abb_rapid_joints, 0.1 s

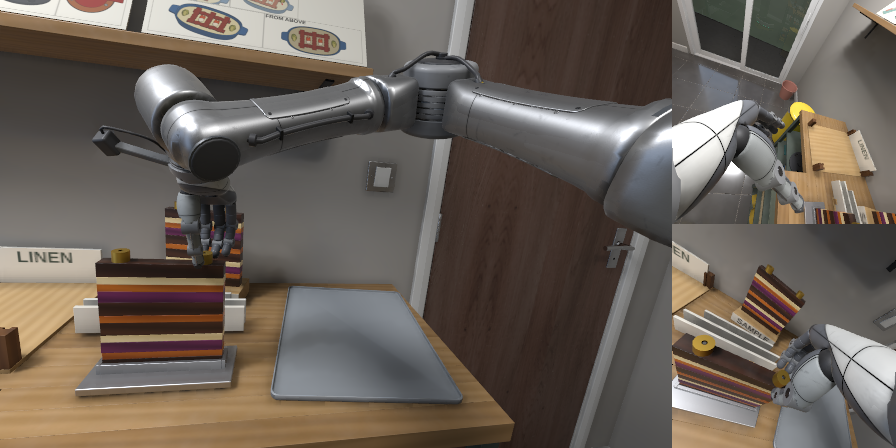R joints 101 46 -92 109 73 -95 128, 672 -124 214, 0 -1 -100, 70 -71 0, 31, tips 15 27 134, 25 74 135, 7 75 135, -11 75 131. L joints 93 82 -59 125 -108 88 -23, 575 229 370, 64 -49 -59, -36 -87 33, 104, tips 9 10 133, 25 -112 135, 7 -113 135, -11 -113 131. Torso joints 716. Base. Camera 195 89 386, 66 -72 -21, -72 -69 9
T_ROB_R: MoveAbsJ [101.3,46.5,-92.4,109.5,73.5,-95.4,127.9], vmax, fine, tool0;
T_ROB_R: g_MoveTo 31.5;
T_ROB_R: Set_thumb [14.7,26.8,134.0];
T_ROB_R: Set_index [24.6,74.3,135.2];
T_ROB_R: Set_middle [6.8,74.7,135.2];
T_ROB_R: Set_ring [-11.4,74.8,131.4];
T_ROB_L: MoveAbsJ [92.6,82.2,-58.9,124.9,-108.0,88.0,-22.6], vmax, fine, tool0;
T_ROB_L: g_MoveTo 103.7;
T_ROB_L: Set_thumb [8.8,9.9,133.1];
T_ROB_L: Set_index [24.9,-112.5,134.8];
T_ROB_L: Set_middle [6.5,-112.5,135.3];
T_ROB_L: Set_ring [-11.4,-113.3,131.3];
Set_torso [716.3];
Set_base [0.0,0.0,0.0];

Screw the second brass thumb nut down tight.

T_ROB_R: MoveAbsJ [100.9,47.6,-92.4,110.7,71.9,-93.6,125.2], vmax, fine, tool0;
T_ROB_R: g_MoveTo 31.6;
T_ROB_R: Set_thumb [14.3,27.0,134.0];
T_ROB_R: Set_index [24.9,74.8,135.4];
T_ROB_R: Set_middle [6.7,74.9,135.1];
T_ROB_R: Set_ring [-11.4,75.3,131.3];
